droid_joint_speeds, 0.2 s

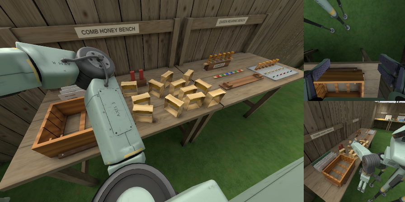R joints -1 115 -54 119 -50 105 -46, 323 302 248, 0 0 -100, 0 100 0, 120. Torso joints 612. Base. Head -20 45. Camera 229 -26 525, 66 -25 -70, -35 -94 0

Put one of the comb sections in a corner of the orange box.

[-0.04, 0.03, -0.02, -0.02, 0.00, -0.01, 0.02, 0.00, 0.000, 0.161, -0.097, 0.04, 0.00, 0.00]
